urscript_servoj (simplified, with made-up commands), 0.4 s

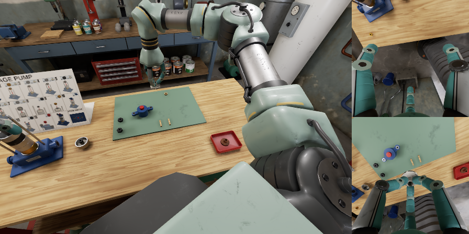R joints 108 37 -108 75 -108 106 -13, 586 -275 275, 0 0 -100, -96 -26 0, 11, tips 0 -14 146, 12 6 147, -12 7 146. L joints 119 44 -93 106 -109 125 -70, 438 215 395, 0 0 -100, 0 -100 0, 142, tips 0 82 147, 71 -41 147, -71 -41 147. Torso joints 427. Base. Head -35 48. Camera 92 -45 640, 55 -38 -74, -57 -82 0
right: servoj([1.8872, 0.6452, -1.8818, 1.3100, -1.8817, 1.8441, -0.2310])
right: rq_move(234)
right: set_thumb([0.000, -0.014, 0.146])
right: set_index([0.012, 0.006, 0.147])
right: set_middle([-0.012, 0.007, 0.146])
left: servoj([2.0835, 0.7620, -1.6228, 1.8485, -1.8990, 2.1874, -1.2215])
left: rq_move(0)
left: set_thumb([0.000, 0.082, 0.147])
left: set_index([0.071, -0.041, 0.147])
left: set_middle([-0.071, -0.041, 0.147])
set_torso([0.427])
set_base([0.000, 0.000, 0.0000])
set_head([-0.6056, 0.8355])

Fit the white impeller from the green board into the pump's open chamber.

right: servoj([1.9610, 0.5431, -1.8672, 1.2731, -1.8559, 1.9320, -0.1969])
right: rq_move(255)
right: set_thumb([0.000, -0.005, 0.142])
right: set_index([0.000, 0.001, 0.141])
right: set_middle([-0.001, 0.001, 0.140])
set_base([0.000, 0.000, -0.0002])
